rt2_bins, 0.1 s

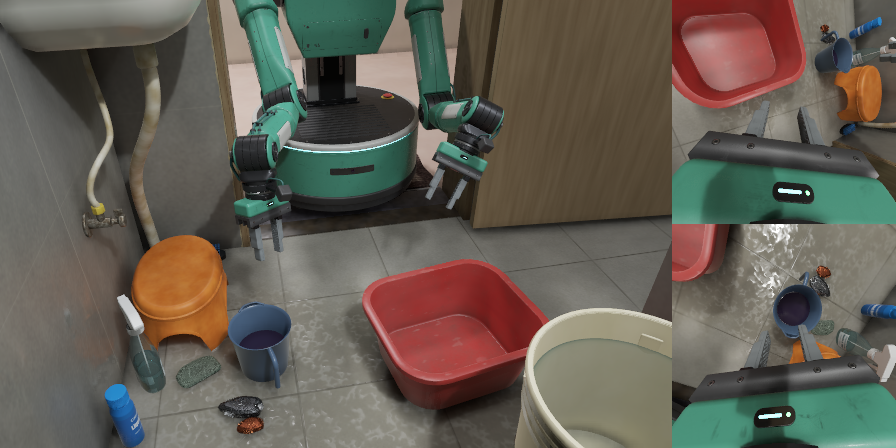R 784 -286 296, 24 3 -97, 61 -78 13, 42. L 707 116 324, 30 -51 -80, -35 -84 40, 42. Camera 1670 -293 950, -82 14 -56, 18 98 -2

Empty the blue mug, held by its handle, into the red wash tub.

0 128 128 122 128 128 128 157 127 128 122 128 128 128 157
